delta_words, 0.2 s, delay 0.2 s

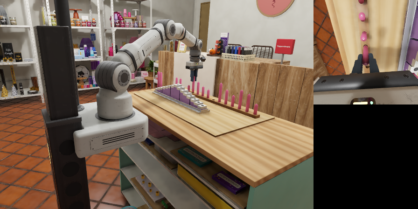R 250 293 1446, 0 100 0, -86 0 -52, 15. Base. Camera 409, 0 31 95, 100 -1 0

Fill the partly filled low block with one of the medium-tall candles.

R left 58 up 65 near 5 cw 5 close 6 B500500500
